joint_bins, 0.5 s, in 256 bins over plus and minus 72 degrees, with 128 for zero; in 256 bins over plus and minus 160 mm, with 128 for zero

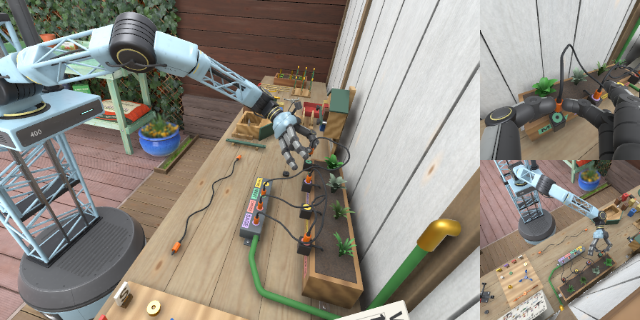R joints -6 70 40 64 59 -66 23, 1067 244 168, 82 -42 -38, -45 -89 1, 8, tips 0 -19 157, 30 89 179, 0 13 160, -30 94 177. Torso joints 543. Camera 1020 -504 586, -23 79 -56, 95 31 5

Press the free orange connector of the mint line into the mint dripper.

127 130 127 128 126 128 130 0 128 128 128 128 131 127 128 128 128 128 128 128 128
